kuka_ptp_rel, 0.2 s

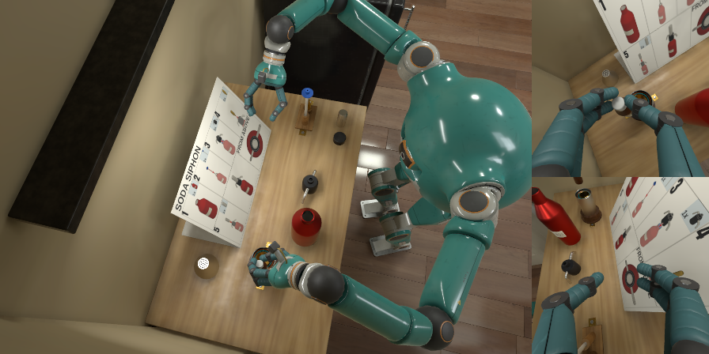R joints 109 81 -52 100 112 -68 78, 578 -152 1050, 33 59 -73, 87 -49 0, 46, tips 0 -32 146, 12 31 146, -12 31 147. L joints 99 79 -32 86 95 -81 63, 648 278 1074, 53 -41 -74, -79 -55 -26, 10, tips 0 13 145, 12 -11 145, -12 -16 147. Torso joints 358. Base. Camera 616 454 2028, -2 -38 -92, -99 15 -5

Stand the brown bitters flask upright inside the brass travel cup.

R: GRIP(46.1)
L: PTP_REL {A1 -0.25, A2 -1.00, A3 -0.49, A4 3.65, A5 -1.88, A6 0.97, A7 3.95}
L: GRIP(0.0)
